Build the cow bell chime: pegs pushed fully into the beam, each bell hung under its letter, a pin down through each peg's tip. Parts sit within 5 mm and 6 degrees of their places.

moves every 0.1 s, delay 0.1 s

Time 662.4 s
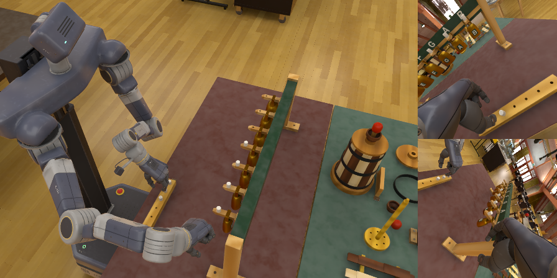C548 R497738360532594489532500595018t515524625i515570625m506543574r490540566l478539560e414722368 L454785442500600500407500536016t515474624i515432625m507456574r490460566l478460559e439780514

hold
L500506501
L501514501
L501523501
L500528501500499500500
L499527501
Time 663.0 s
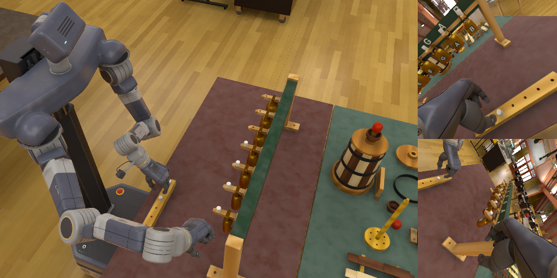C548 R497738360532594489532500595018t515524625i515570625m506543574r490540566l478539560e414722368 L455793442500600500407500536016t515474624i515432625m507456574r490460566l478460559e434783519

L499523501t500495500i500504500
L500516501
L500509501t500495500i500505500
L500504501t500496500i500505500
L500502501t500496500i500505500
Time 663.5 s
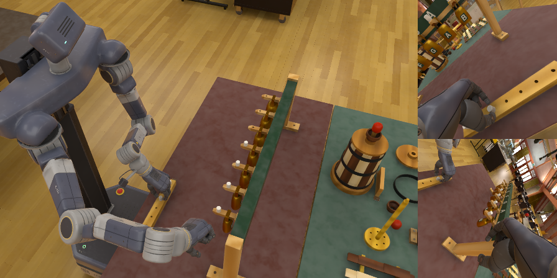C548 R497738360532594489532500595018t515524625i515570625m506543574r490540566l478539560e414722368 L455802442500600500407500535009t515470624i515436625m507456574r490460566l478460559e430784522

Lt500496500i501505500
L499500501t500496500i501505500
Lt500497499i500503499
Lt501493498i501507498m500500498r500500498l501500499
L499499501t501491497i502509497m500500497r500500497l501500497
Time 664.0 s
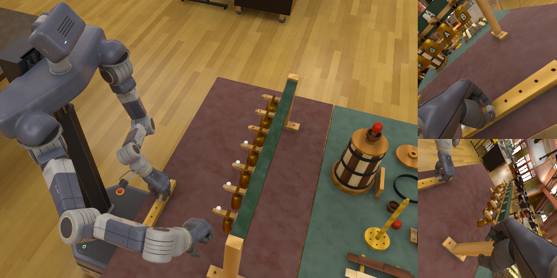C548 R497738360532594489532500595018t515524625i515570625m506543574r490540566l478539560e414722368 L455802442500600500406500535004t515467625i516440626m507456574r490460566l478460559e430784523

L500493501i501508497m500500497
L500486501i501509497m500500497r500500497
L500481501m500500497r500500497l500500498
L502477502i501508498m500500497l500500498e515495491
L513473506m500500497r500500497l500499498e518494492
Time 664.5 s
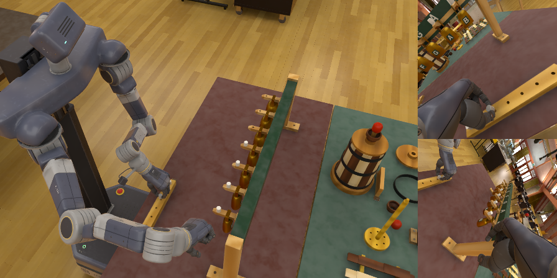C548 R497738360532594489532500595018t515524625i515570625m506543574r490540566l478539560e414722368 L455796442500600500407500535003t515466624i516441625m507456569r491460561l479460555e434783520

L526471511m500500497l500499498
L537471515m500500497r499499498l500499498
L542472517
L544473519t500493498m500499498l500499499
L544474520r500499499
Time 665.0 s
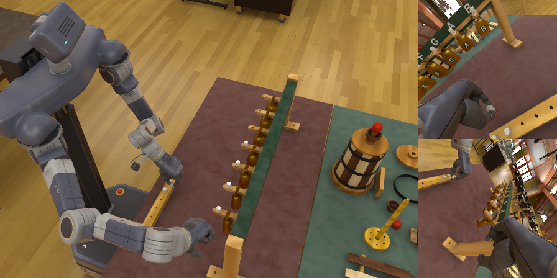C548 R497738360532594489532500595018t515524625i515570625m506543574r490540566l478539560e414722368 L472781448499600500407499535003t515466624i516441626m507456565r490459558l478459553e444779518

L544474521
L544474522
L542473523
L541472525e526483506
L540471526t501493498r500499500e527481508
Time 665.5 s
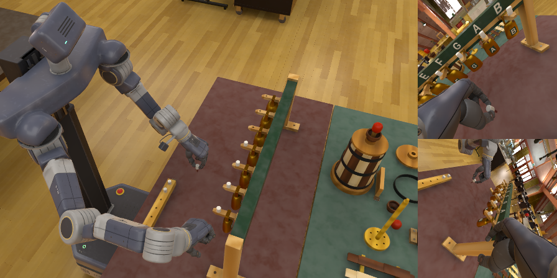C548 R497738360532594489532500595018t515524625i515570625m506543574r490540566l478539560e414722368 L496767459499600500407499536003t515466624i516441626m507455564r490459557l478458552e457771520

L539471526
L537470527
L536469528
L534468528
L534468529
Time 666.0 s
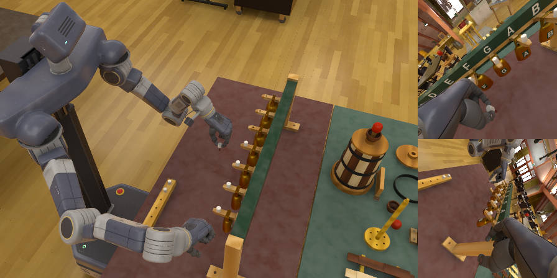C548 R497738360532594489532500595018t515524625i515570625m506543574r490540566l478539560e414722368 L516752472499600500407499536003t515466624i516441626m507455564r490458558l478458552e467762523

L534468529
L535469529
L537474526
L537480521
L530490512
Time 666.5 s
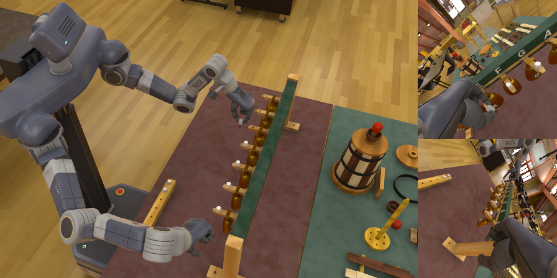C548 R497738361532594489532500595018t515524625i515570625m506543574r490540566l478539560e414722368 L535736487499600500407499536003t515466624i516441626m507455564r490458558l478458552e478747527

L521500504
L510503500
hold
L499499500
hold
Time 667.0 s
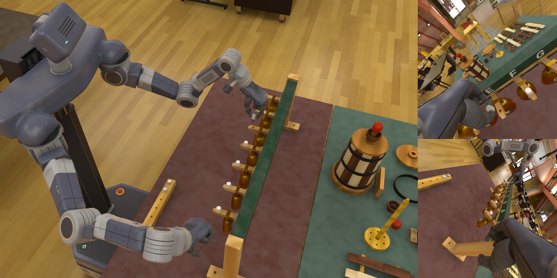C548 R497738361532594489532500595018t515524625i515570625m506543574r490540566l478539560e414722368 L546734490499600500407499536003t515466624i516441626m507455564r490458558l478458552e481742528

L499500500
L500504499500500499500
L501507499500500498500
L501509499499500498500
L500510499
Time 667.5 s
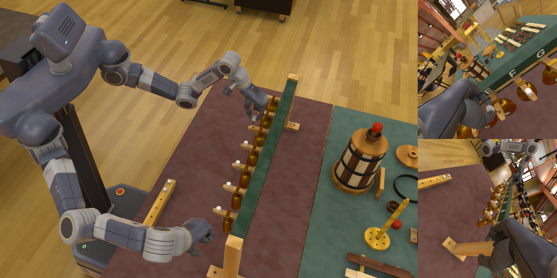C548 R497738361532594489532500595018t515524625i515570625m506543574r490540566l478539560e414722368 L546737489501600500407501536003t515466624i516441626m507455564r490458558l478458552e480743528

L499511500500500499500
L499511501
L500511501
L499511501
L499510501
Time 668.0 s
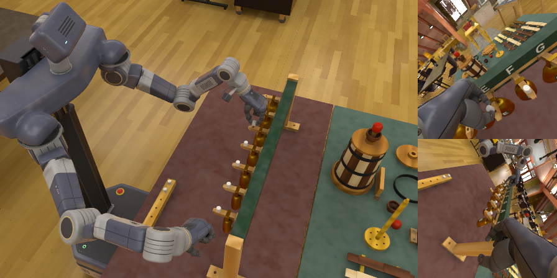C548 R497738361532594489532500595018t515524625i515570625m506543574r490540566l478539560e414722368 L547743489502600500407502536003t515466624i516441626m507455564r490458558l478458552e478748529

L499508501
L499505501
hold
hold
Lt501494499i501506498
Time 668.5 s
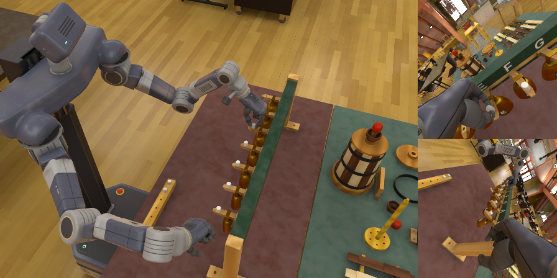C548 R497738361532594489532500595018t515524625i515570625m506543574r490540566l478539560e414722368 L546746489503600500407503536003t515466624i516441626m507455564r490458558l478458552e476751529

L499500501t500498500i500502500
Lt500501500i500499500
Lt500502500i500498500
Lt500503499i500497499
Lt500504500i499496500
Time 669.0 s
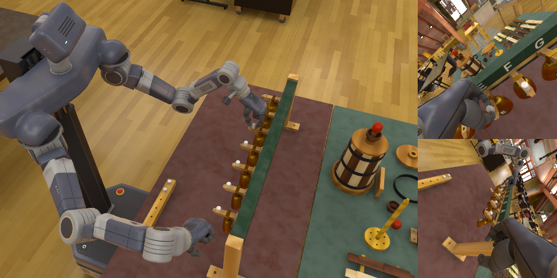C548 R497738361532594489532500595018t515524625i515570625m506543574r490540566l478539560e414722368 L546746489502600500407502536006t515468625i516439626m507455564r490458558l478458552e476751529

Li499495500m500500502r500502503l500501502
Lt500502500m500503505r500503504l501503503
L498498501m499501504r500501506l500501503
L498492501
L498485501m500500502r500499503l500500502e506489502
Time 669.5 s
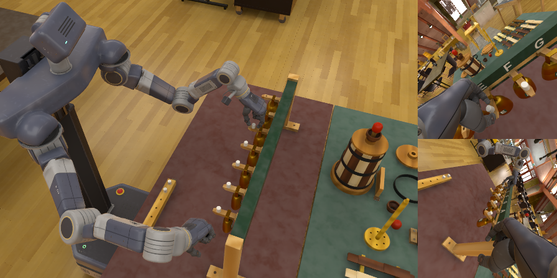C548 R497738361532594489532500595018t515524625i515570625m506543574r490540566l478539560e414722368 L546746489502600500407502536011t515472624i515434626m506457569r490460563l478460555e476751529

L492483502500499500500m500500502r500500502
L483485502500497500500m500500502r500500502l500500502
L470492498499495500500i500501500m500500502l500500502
L460500492500494500500t500503500i500498500m500500502
L456511485500492501500m500500502
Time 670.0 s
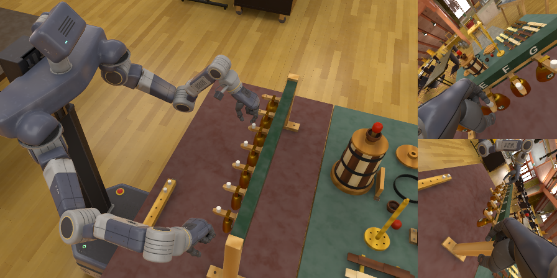C548 R497738361532594489532500595018t515524625i515570625m506543574r490540566l478539560e414722368 L537740488503600499405503530012t515472624i515434626m506457571r490459566l478460558e477749529

L457520479500491501500m500500502l501500501
L459525477500492501500m500500502
L461527477500492501500
L462528477500492501500
L463527478500492501500
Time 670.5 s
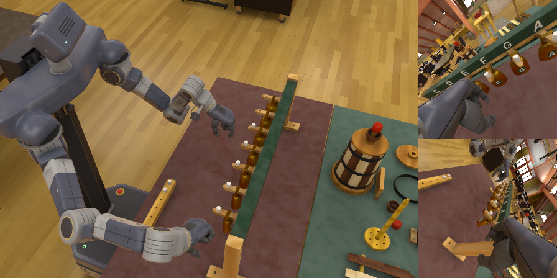C548 R497738360532594489532500595018t515524625i515570625m506543574r490540566l478539560e414722368 L515751477502600499401502515015t515474624i515432626m507457574r490459566l479460559e468762523

L468522481500493500500e480517485
L474517485500494500500e470520472
L477516488500495501500e464519469
L472519487501494501500e462517475
L465522484501493500500e459516480
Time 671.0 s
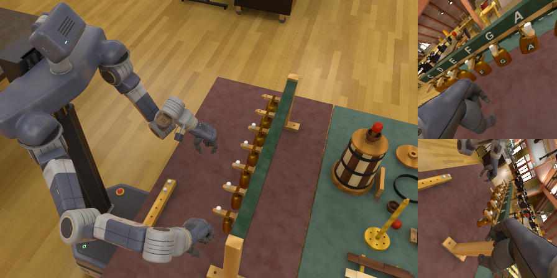C548 R497738360532594489532500595018t515524625i515570625m506543574r490540566l478539560e414722368 L498764466501600500400501501015t515474624i515431626m507457574r490459566l479460559e449774510

L459524482500492500500e456516483
L457524482500492501500e456513487
L456523483500492501500e457510489
L455522484500492500500e456507492
L456521485500492500500e458505494
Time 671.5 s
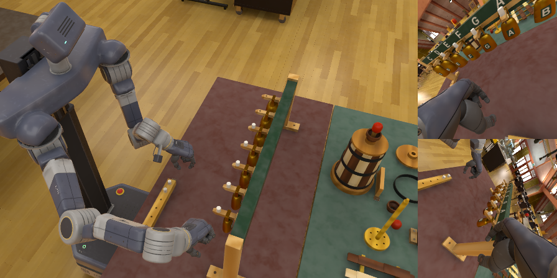C548 R497738360532594489532500595018t515524625i515570625m506543574r490540566l478539560e414722368 L477776458501600500401501488015t515474624i515431626m507457574r490459566l479460559e429780504

L457519486500492501500e461502495
L464516489500494501500e469501497
L475512493500496500500e480500500
L487507497e490500500
L495503499
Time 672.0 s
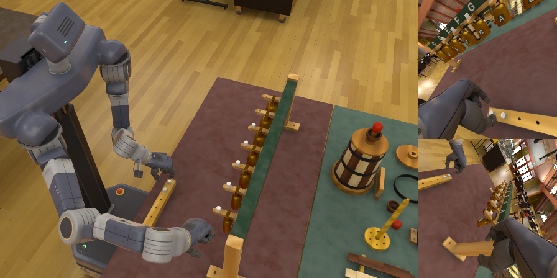C548 R497738360532594489532500595018t515524625i515570625m506543574r490540566l478539560e414722368 L459785452501600500403501476015t515474624i515431626m507457574r490459566l479460559e411782503

hold
hold
L499500501
L499506501
L499513501
L499522501500500501500
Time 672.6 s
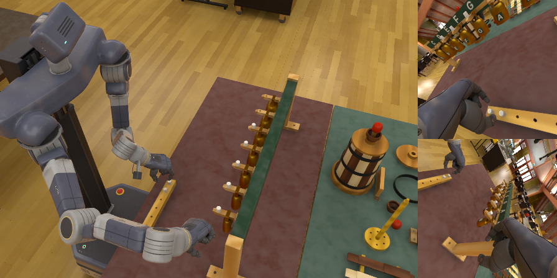C548 R497738360532594489532500595018t515524625i515570625m506543574r490540566l478539560e414722368 L459786451500600500403501476015t515474624i515431626m507457574r490459566l479460559e410782504

L499529501
L499529502
L500523502t500496500i500505500
L500515501i500506500
L499509500t500496500i500506500
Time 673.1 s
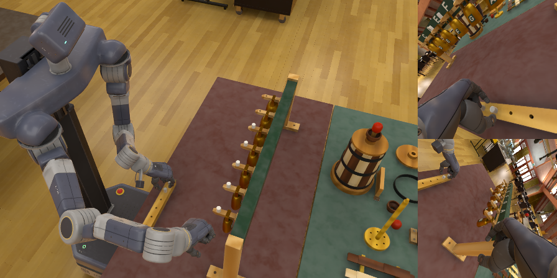C548 R497738360532594489532500595018t515524625i515570625m506543574r490540566l478539560e414722368 L458800451500600500403500476014t515474624i515432626m507457574r490459566l479460559e410784511

L499505500t500496500i501507500
Li501506500
Lt500497500i501507500
Lt500496500i500502499
L499500501t500499500i500504499
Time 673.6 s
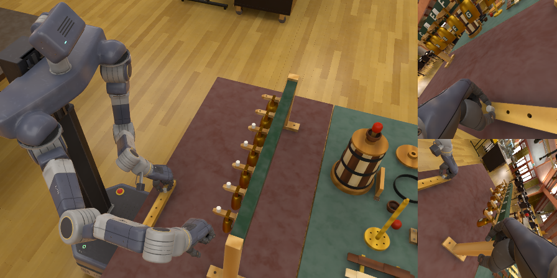C548 R497738360532594489532500595018t515524625i515570625m506543574r490540566l478539560e414722368 L459803451500600500403500476004t515468624i516441627m507457574r490459566l479460559e410785512

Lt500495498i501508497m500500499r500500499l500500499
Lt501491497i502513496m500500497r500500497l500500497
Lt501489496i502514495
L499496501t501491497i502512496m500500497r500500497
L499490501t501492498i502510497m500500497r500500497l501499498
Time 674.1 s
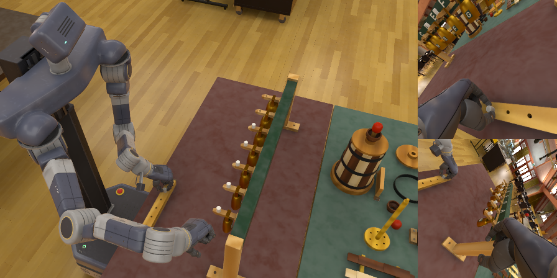C548 R497738360532594489532500595018t515524625i515570625m506543574r490540566l478539560e414722368 L459803451500600500403500476003t515467624i516442626m507457572r490460564l479460557e410785513

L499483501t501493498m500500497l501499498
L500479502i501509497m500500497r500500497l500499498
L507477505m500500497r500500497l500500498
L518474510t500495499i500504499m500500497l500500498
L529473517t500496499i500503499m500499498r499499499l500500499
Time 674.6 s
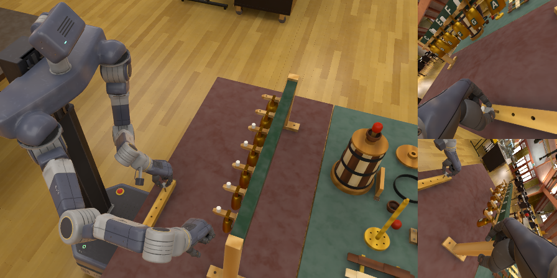C548 R497738360532594489532500595018t515524625i515570625m506543574r490540566l478539560e414722368 L461793452500600500403500476002t515467624i516445625m507456567r490460559l479459553e411783507

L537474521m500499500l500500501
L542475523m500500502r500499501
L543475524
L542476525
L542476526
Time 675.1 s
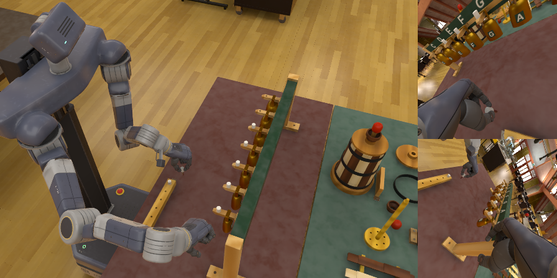C548 R497738360532594489532500595018t515524625i515570625m506543574r490540566l478539560e414722368 L480780462499600500403499476002t515467624i516444626m507456567r490459559l478459554e417781500

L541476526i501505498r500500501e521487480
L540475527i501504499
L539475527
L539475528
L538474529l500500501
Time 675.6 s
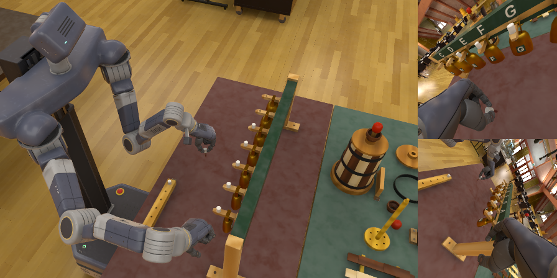C548 R497738360532594489532500595018t515524625i515570625m506543574r490540566l478539560e414722368 L505765477499600500403499476002t515467624i516444626m507456568r490459560l479459554e434771489

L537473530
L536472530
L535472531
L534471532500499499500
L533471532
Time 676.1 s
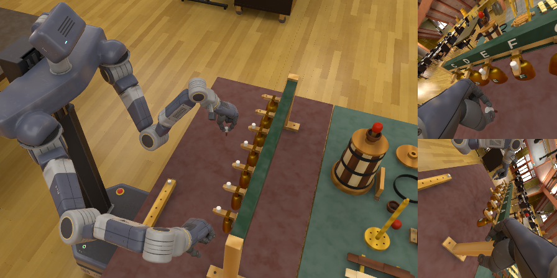C548 R497738360532594489532500595018t515524625i515570625m506543574r490540566l478539560e414722368 L525751493499600500403499476002t515467624i516444626m507456568r490459561l478459555e454757487

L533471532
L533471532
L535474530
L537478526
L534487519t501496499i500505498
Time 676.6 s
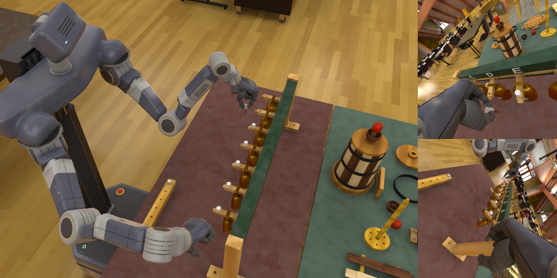C548 R497738360532594489532500595018t515524625i515570625m506543574r490540566l478539560e414722368 L542737508499600500403499476002t515467624i516444626m507456568r490459561l478459555e469744492

L525497508t501495499i500506498r500500499l501500499
L515503501t502494499m500500499
Li501505499r500500498
L500500500t501496499i501504499r499500499
Lt500497499r499500500
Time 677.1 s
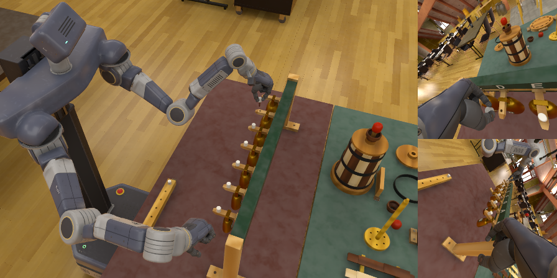C548 R497738361532594489532500595018t515524625i515570625m506543574r490540566l478539560e414722368 L554734513499600500403499476002t516466624i516444626m507456567r490459560l479459554e475736496

Lm500500501
Lr500500501l500500501
L499500500
L500501500501500500500
L500502499503500501500
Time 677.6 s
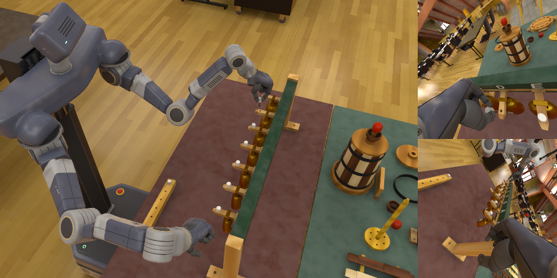C548 R497738361532594489532500595018t515524625i515570625m506543574r490540566l478539560e414722368 L554735512500600500403500476002t516467624i516444626m507456568r490459560l478459555e475737496

L501503498504500502500
L501504498504500502500
L502504498504500501500
L502504498504500501500
L501503498504500502500
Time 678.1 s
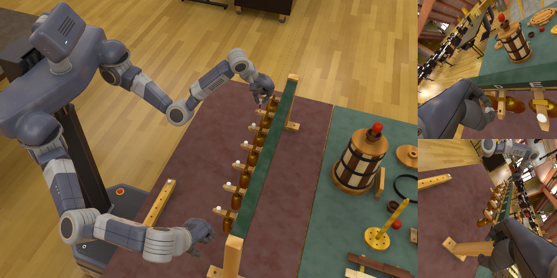C548 R497738360532594489532500595018t515524625i515570625m506543574r490540566l478539560e414722368 L555736511497600507403499476002t516467624i516444626m507456568r490459560l478459555e475737496

L501504499504500502500
L501508499503500501500
L500511500
L499513501
L499513501500500500500
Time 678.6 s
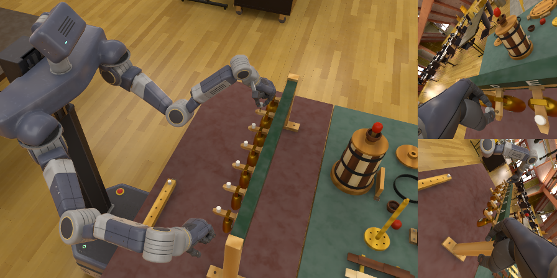C548 R497738360532594489532500595018t515524625i515570625m506543574r490540566l478539560e414722368 L556740510495599513403498475002t516467624i516444626m507456568r490459560l478459555e474738496

L499512501
L499510501
L499506501
hold
hold
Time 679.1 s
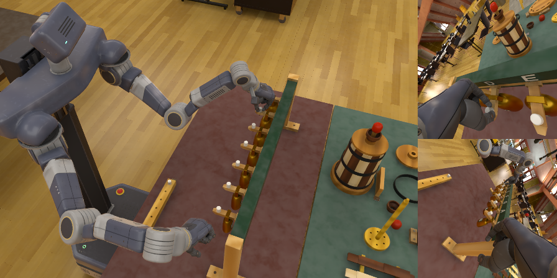C548 R497738360532594489532500595018t515524625i515570625m506543574r490540566l478539560e414722368 L556746510495599513403498475002t516467624i516444626m507456568r490459560l478459555e472742497

L499500501i500503499
Lt500499500i500501500
L498500501t500501500i500499500
Lt500502500i500498500
Lt500504500i500497500
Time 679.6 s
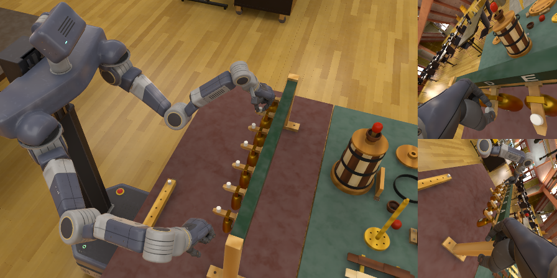C548 R497738360532594489532500595018t515524625i515570625m506543574r490540566l478539560e414722368 L556746510495599513403498475003t516467624i516443626m507456568r490459560l478459555e472742497

Lt500505500i499496500
Li499492500m500500502r500500502l500500502
Lt500501500r500502503l501502503
Lm499499503r500502503
L499498501m499500502r500501503l501501503
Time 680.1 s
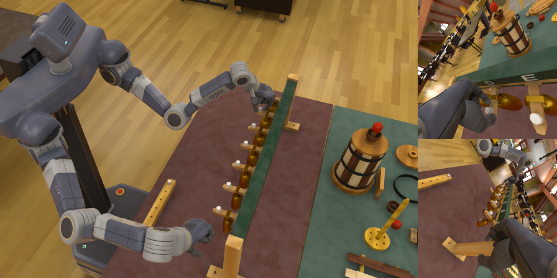C548 R497738360532594489532500595018t515524625i515570625m506543574r490540566l478539560e414722368 L556746510495599513403498475012t515472624i515435626m507456569r490460563l479461557e472742497

L499492501m500500502e502492496
L498485502m500500502
L491482503m500500502r500499501
L482485503m500500502
L470492497499500499500
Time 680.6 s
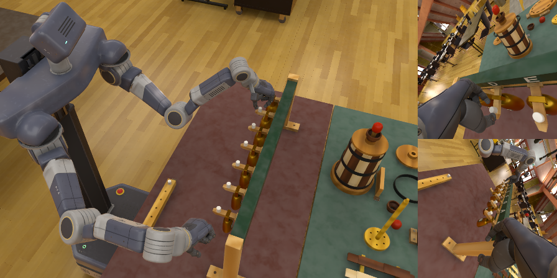C548 R497738360532594489532500595018t515524625i515570625m506543574r490540566l478539560e414722368 L554741511495599513403498475012t515472624i515434626m506456573r490460565l479461559e472740495

L461501490498500499500t500503500i500498499
L459512483498500500500
L460520478498500500500m500501501
L462526474498500500500
L464528474498500500500
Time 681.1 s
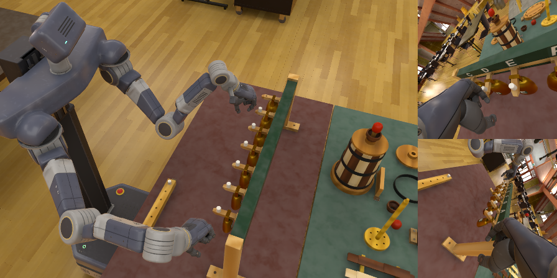C548 R497738360532594489532500595018t515524625i515570625m506543574r490540566l478539560e414722368 L536744504496599510403499476016t515475624i516432625m506456574r490460566l479461560e462751490

L465528474498500500500
L465527474498500500500
L464526474497500500500
L463526475497500499500
L462525476
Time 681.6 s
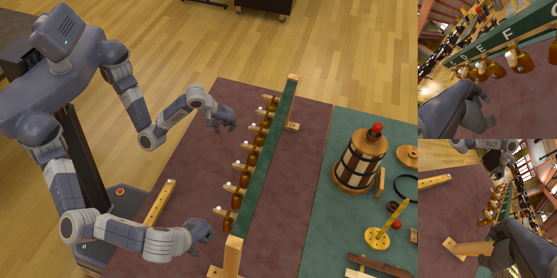C548 R497738360532594489532500595018t515524625i515570625m506543574r490540566l478539560e414722368 L516759489498600506403499476016t515475624i515432625m506457575r490460566l479461560e443767489

L461523477498500500500
L460522478497500500500
L459521478
L457519479498500500500
L456518480498500500500
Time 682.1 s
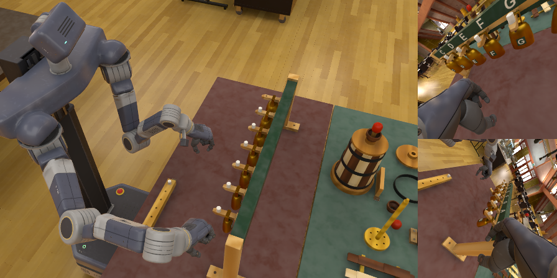C548 R497738360532594489532500595018t515524625i515570625m506543574r490540566l478539560e414722368 L493773474499600502403500476016t515475624i515432625m506457575r490460566l479461560e422779499

L456517481498500500500
L456516481
L456515482
L460514485
L471511490
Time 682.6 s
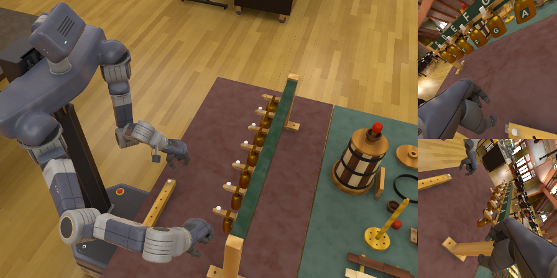C548 R497738360532594489532500595018t515524625i515570625m506543574r490540566l478539560e414722368 L469782464500600500403500475016t515475624i515432625m506457575r490460566l479461560e413783508

L482507494
L491504497
hold
hold
L500500501
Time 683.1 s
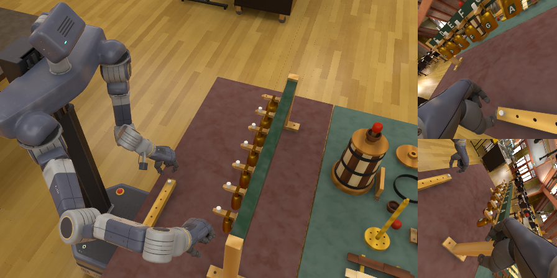C548 R497738360532594489532500595018t515524625i515570625m506543574r490540566l478539560e414722368 L462785461500600500403500475016t515475624i515432625m506457575r490460566l479461560e412784509

L500505501
L500513501
L500523502500501500500
L500529502
L499528502
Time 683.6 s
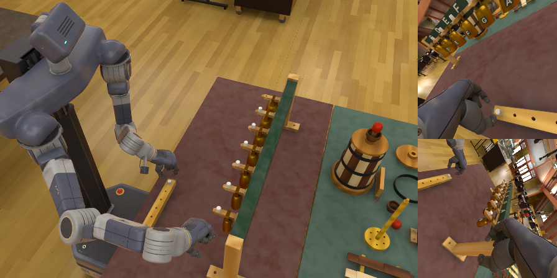C548 R497738360532594489532500595018t515524625i515570625m506543574r490540566l478539560e414722368 L462794461500600500403500476016t515475624i515432625m506457575r490460566l479461560e412785516

L499524501t500496500i500502500
L499516501t500495500i500503500
L500509501
L500504501t500496500i500503500
L500502501t500497500i500503500
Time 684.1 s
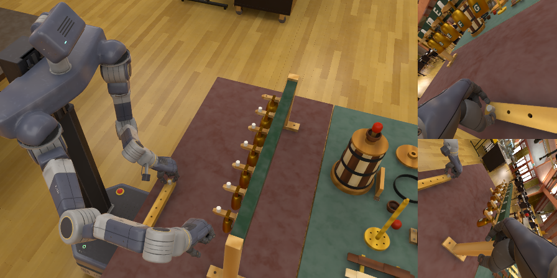C548 R497738360532594489532500595018t515524625i515570625m506543574r490540566l478539560e414722368 L462802461500600500403500476010t515470624i516434625m506457574r490460566l479461560e411786521

Lt500497500i500503500
Lt500497500i500503500
Lt500496500i500503500
Lt499496500i500503500
Lt499501500i500504500
Lt500497499i500503499m500500499
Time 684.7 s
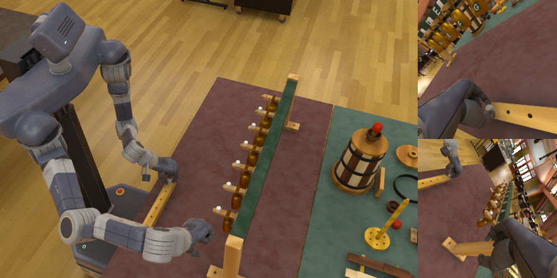C548 R497738360532594489532500595018t515524625i515570625m506543574r490540566l478539560e414722368 L462803461500600500403500476003t515466625i516438625m506457574r490460566l479461560e411786521

Lt501493498i501506498m500500497r500500498l500500498
Lt501489496i501507497r500500497
Lm500500497l501500497
Lt501490497i501509497m500500497r500500497
Lm500500497r500500497l501499497
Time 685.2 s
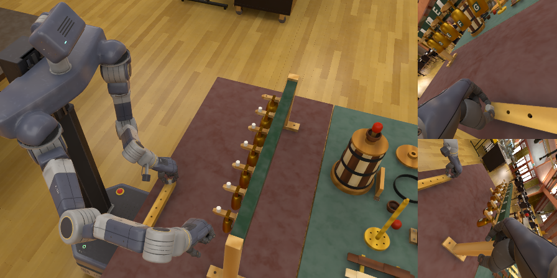C548 R497738360532594489532500595018t515524625i515570625m506543574r490540566l478539560e414722368 L462803461500600500403500476001t515464623i516439625m507457571r490460562l479461557e411786521

L499498501m500500497
L499493501t501492498i501508498m500500497r500500497l500500498
L499487501m500500497l500500498
L500483501t501493498i501507498m500500497r500499497l500500498
L502481503m500500497l500499498
